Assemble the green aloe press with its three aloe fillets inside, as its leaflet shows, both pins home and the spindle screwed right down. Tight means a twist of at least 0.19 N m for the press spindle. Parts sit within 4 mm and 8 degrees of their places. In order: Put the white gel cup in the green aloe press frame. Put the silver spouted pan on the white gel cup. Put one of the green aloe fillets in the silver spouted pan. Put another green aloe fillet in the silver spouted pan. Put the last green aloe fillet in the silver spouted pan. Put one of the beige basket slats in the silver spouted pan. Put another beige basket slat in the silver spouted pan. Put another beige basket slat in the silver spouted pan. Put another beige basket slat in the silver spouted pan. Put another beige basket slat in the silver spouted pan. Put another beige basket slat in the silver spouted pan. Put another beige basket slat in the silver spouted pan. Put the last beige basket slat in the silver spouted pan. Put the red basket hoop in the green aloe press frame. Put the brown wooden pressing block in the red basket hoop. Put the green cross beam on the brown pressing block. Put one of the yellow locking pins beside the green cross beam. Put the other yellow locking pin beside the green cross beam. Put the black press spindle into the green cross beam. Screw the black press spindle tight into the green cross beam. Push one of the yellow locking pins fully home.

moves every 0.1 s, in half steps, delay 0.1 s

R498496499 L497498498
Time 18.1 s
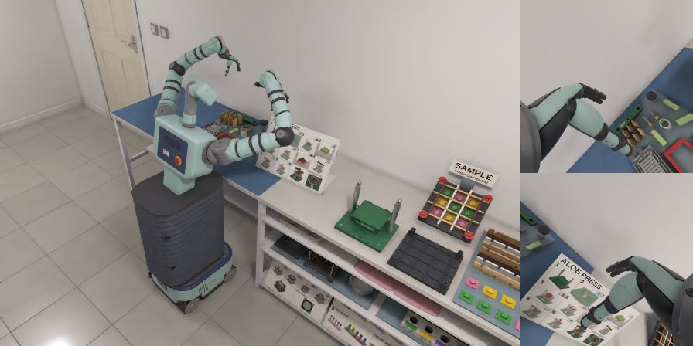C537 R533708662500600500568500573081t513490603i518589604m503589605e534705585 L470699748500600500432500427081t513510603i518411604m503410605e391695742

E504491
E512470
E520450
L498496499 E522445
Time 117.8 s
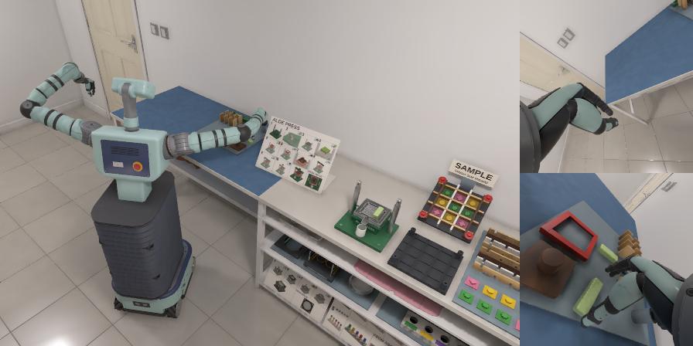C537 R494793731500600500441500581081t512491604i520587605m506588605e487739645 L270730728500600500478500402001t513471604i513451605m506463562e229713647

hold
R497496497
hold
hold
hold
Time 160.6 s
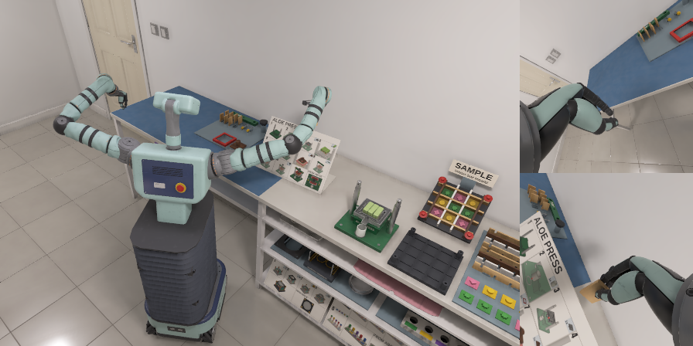C537 R582722659499600505518496598003t513532605i520547606m505547605e544715583 L328729690500600500477500403001t513471604i513451605m506463562e286712610

B499496491
B501491483
B503484469
B503477456
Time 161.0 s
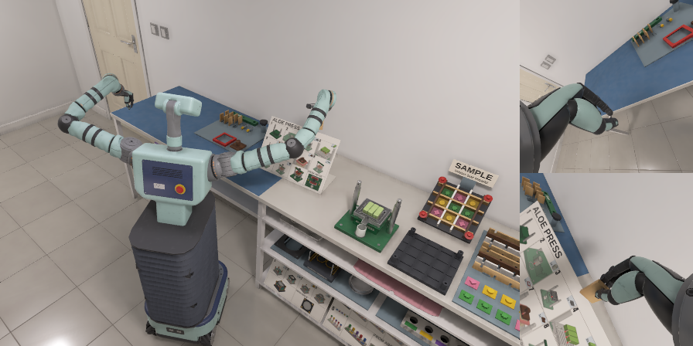C537 R587721650500600504522496597003t513532605i520547606m505547605e547715575 L335730694500600500472500404001t513471604i513451605m506463562e291712615

B503471445
B504467436
B504465430
B504464428
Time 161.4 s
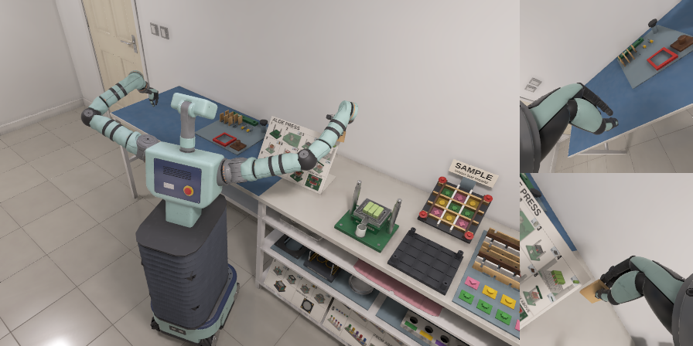C537 R612722619500600504538496592003t513532605i520547606m505547605e559715551 L371730703500600500457500410001t513471604i513451605m506463562e313712632

B504464430
B504466435
B503470443
B503476453
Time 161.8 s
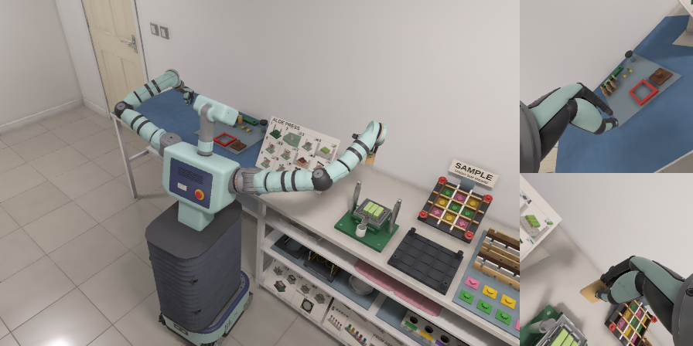C537 R635722574501600504556496582003t513532605i520547606m505547605e569715519 L417730706500600500439500421001t513471604i513451605m506463562e345712650

B502482465
B501490480
hold
hold
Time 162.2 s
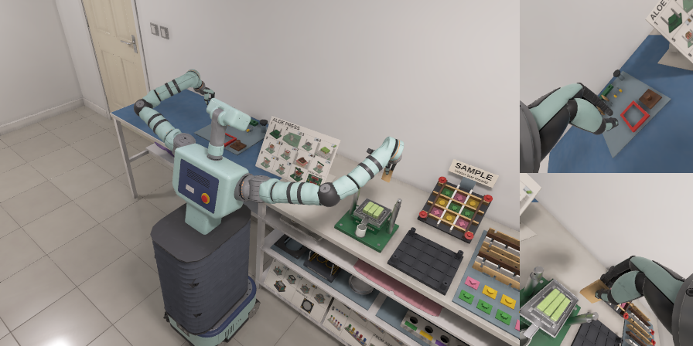C537 R643722548501600504565496576003t513532605i520547606m505547605e571715501 L441729704499600500431500428001t513471604i513451605m506463562e363712655

hold
hold
hold
hold
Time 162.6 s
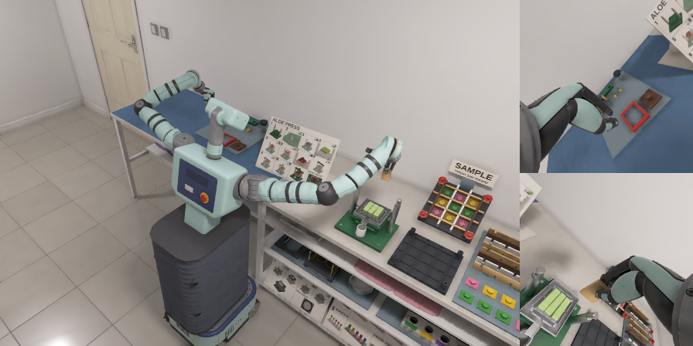C537 R642722549501600504565496576003t513532605i520547606m505547605e571715501 L440730705500600500431500428001t513471604i513451605m506463562e363712656

hold
Rt502516494i498491496
hold
hold
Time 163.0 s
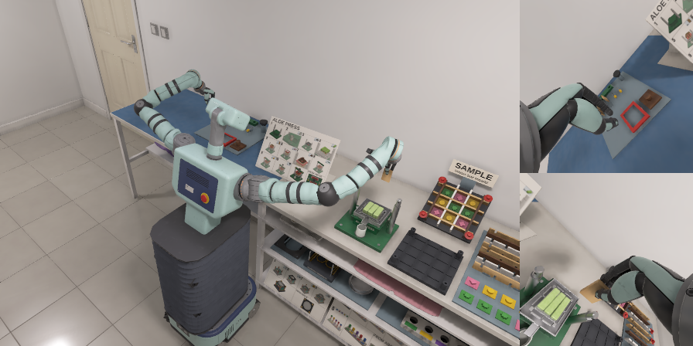C537 R643722548501600504565496576003t513532605i520547606m505547605e571715501 L440730704500600500431500428001t513471604i513451605m506463562e363712656

R503512503
R507530510
R515554519
R522574526
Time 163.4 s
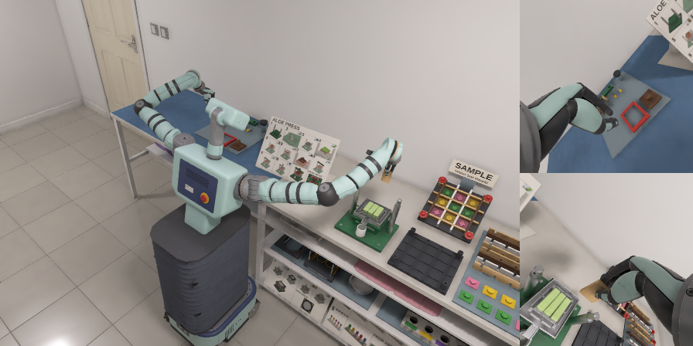C537 R643725550501600504565496576003t513532605i520547605m505547605e571715501 L440730704500600500431500428001t513471604i513451605m506463562e363712656

R525584529
R525586529500502500500
R524584527
R521582525
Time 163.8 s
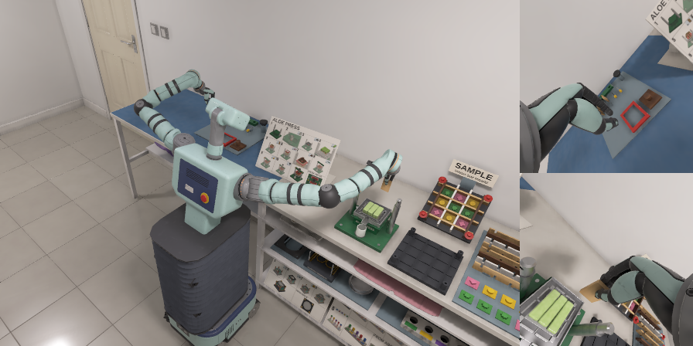C537 R649744556501600504566497575003t513532605i520547605m505547605e573719502 L440730704500600500431500428001t513471604i513451605m506463562e363712656

R512576517
R504568507
R501554501
R499538499
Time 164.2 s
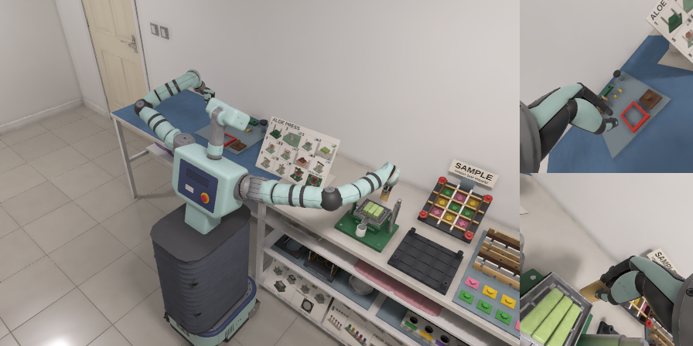C537 R653761560501600504566497575003t513532605i520547605m505547605e575724504 L440730704500600500431500428001t513471604i513451605m506463562e363712656

R496520499
hold
hold
hold
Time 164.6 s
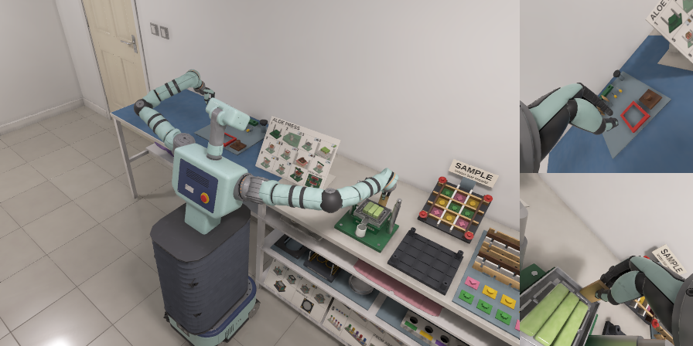C537 R653767560501600504566496575003t513532605i520547605m505547605e575725503 L440730704500600500431500428001t513471604i513451605m506463562e363712656

R497504500497502497500
R496514502494502495500
R493520499
R494518495499500499500
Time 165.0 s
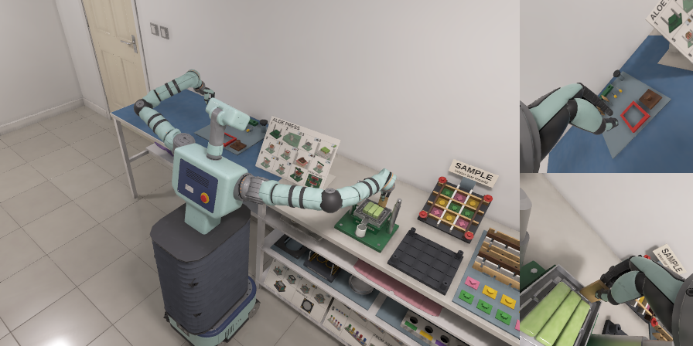C537 R653770560503600501566497575003t513532605i520547605m505547605e575725503 L440730704500600500431500428001t513471604i513451605m506463562e363712656

R496510496
R499504499
R499504499
R499506499
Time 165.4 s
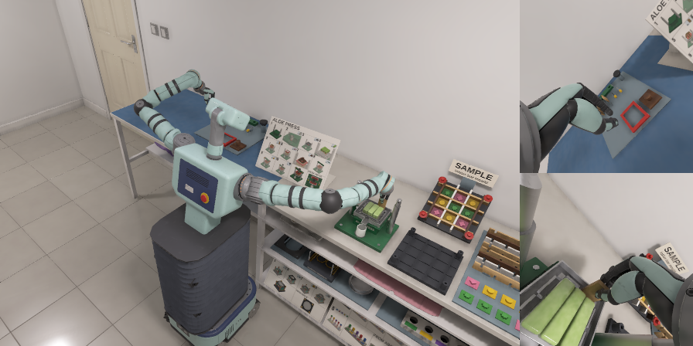C537 R652773560504600501566497575003t513532605i520547605m505547605e575725503 L440730704500600500431500428001t513471604i513451605m506463562e363712656

R497510497
R497512497
hold
R497500500
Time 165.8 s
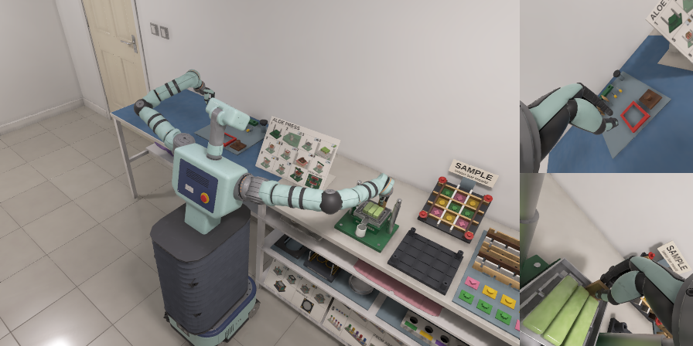C537 R652775560504600501567497575003t512532605i520547605m505547605e575725502 L440730704500600500431500428001t513471604i513451605m506463562e363712656

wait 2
Rt502513496i498494498m500494497
Rt501504499i499498499m500498499
Rt500499500i500501500m500501500
Rt500499500i501501500m500501500
Rt500499500i501502500m500502500
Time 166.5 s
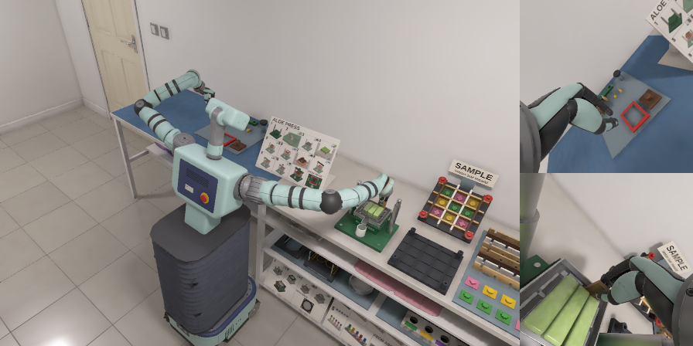C537 R652775560504600501567497575005t512530605i520548605m506548605e575725502 L440730704500600500431500428001t513471604i513451605m506463562e363712656

Rt500498500i500503500m500503500
Rt500494499i500506500m500506500
Rt501494499
Rt501496500
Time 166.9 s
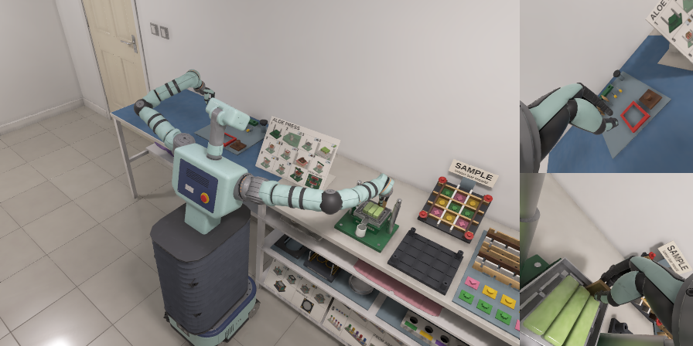C537 R652776560503600501567497575011t512528605i520551605m506552605e575726502 L440730704500600500431500428001t513471604i513451605m506463562e363712656

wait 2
R499496499
R499492499
R499476499
R497456497
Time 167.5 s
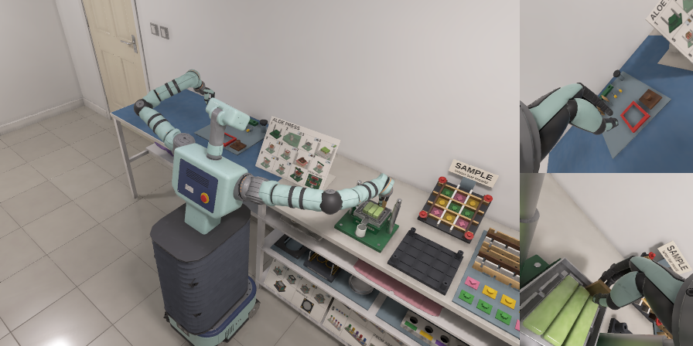C537 R652775560503600501566497575018t513524605i520554605m506555606e575725503 L440730704500600500431500428001t513471604i513451605m506463562e363712656

R496432499500498500500
R496412499500494500500
R494400497499490501500
R494392497499488501500
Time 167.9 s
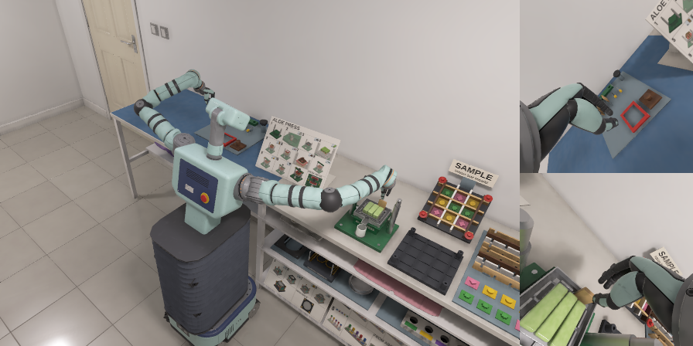C537 R652762560503600501565497576018t513524605i520554605m506555606e574723503 L440730704500600500431500428001t513471604i513451605m506463562e363712656

R494392500500488500500
R494396500500488500500
R496418499500490500500e514486546
R496444499
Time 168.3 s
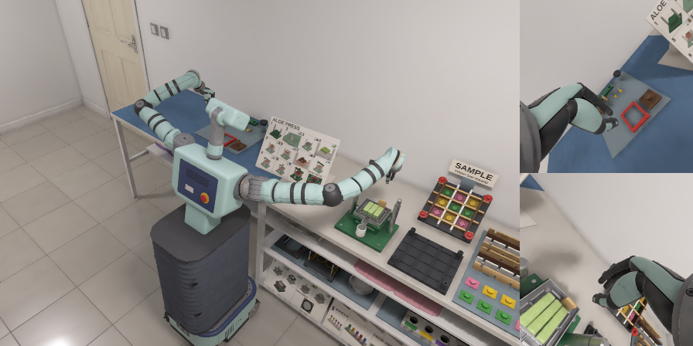C537 R651739560503600501558498582018t513524605i520554605m506555606e577722510 L440730704500600500431500428001t513471604i513451605m506463562e363712656

R496470499500498500500
hold
hold
hold
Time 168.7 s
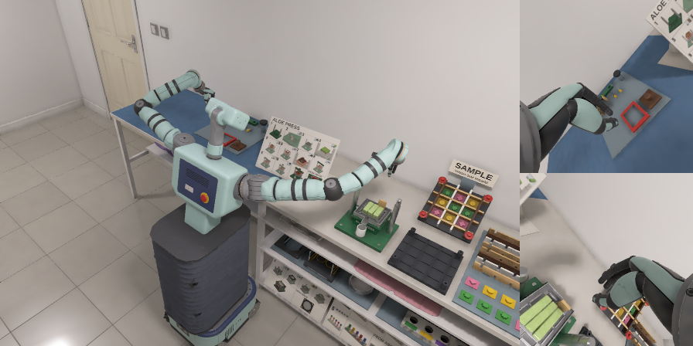C537 R651732559502600501555498583018t513524605i520554605m506555606e578719514 L440730704500600500431500428001t513471604i513451605m506463562e363712656

hold
B500500501
B500505508
B499513520
R490492504499500499500 B498522535
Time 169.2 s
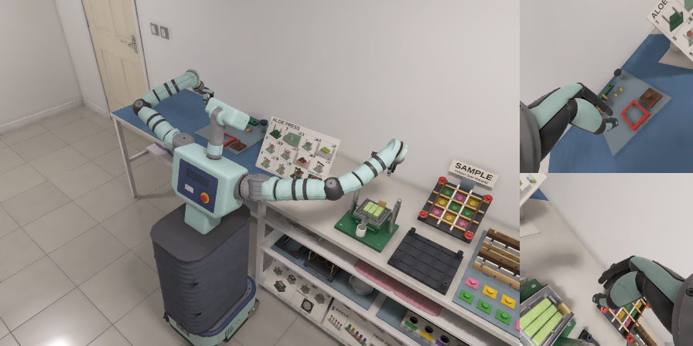C537 R651733563502600502554498584018t513524605i520554605m506555606e578720516 L437729704499600500432500427001t513471604i513451605m506463562e361712655

R486488506 B498530548
B497537558
B496542566
B495545570
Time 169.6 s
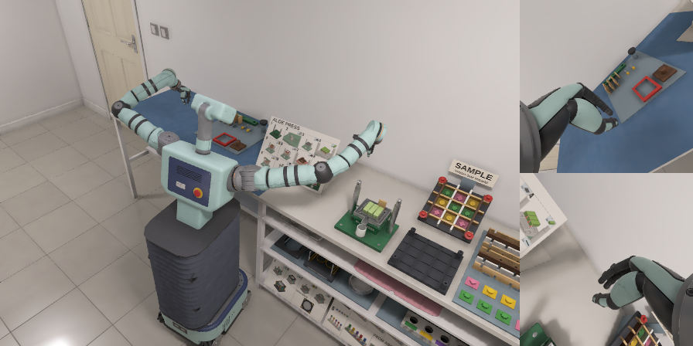C537 R634732603502600501540498592018t513524605i520554605m506555606e571719541 L401730709500600500444500417001t513471604i513451605m506463562e337712649

B495545571
B495543569
B496540564
B497535555
